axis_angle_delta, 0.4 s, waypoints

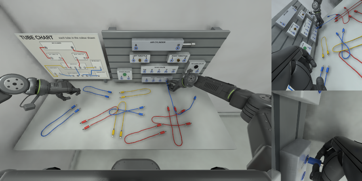R 635 -222 60, 53 82 -23, -4 -25 -97, 1, tips 13 30 90, 15 49 92, 5 38 53, -8 36 47, -19 35 43. L 419 306 195, 16 -7 -98, -47 87 -14, 14, tips 14 -21 91, 14 -58 91, 5 -36 63, -8 -34 56, -18 -33 50. Base. Head 0 52. Camera 127 0 613, 62 0 -78, 0 -100 0

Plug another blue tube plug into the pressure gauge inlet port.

right position: 1.0 0.0 0.2; rotation: 0.12 -0.80 -0.59 0.2; gripper: 0.1; thumb: 0.4 2.0 -1.3; index: 0.4 -1.9 -1.4; middle: 0.0 0.0 0.0; ring: 0.0 0.0 0.0; little: 0.0 0.0 0.0
left position: 0.0 0.0 0.0; gripper: 1.5; thumb: 0.0 0.1 0.0; index: 0.0 0.0 0.0; middle: 0.0 0.0 0.0; ring: 0.0 0.0 0.0; little: 0.0 0.0 0.0
base: 0.0 0.0 0.0
head: 0.0 -0.1
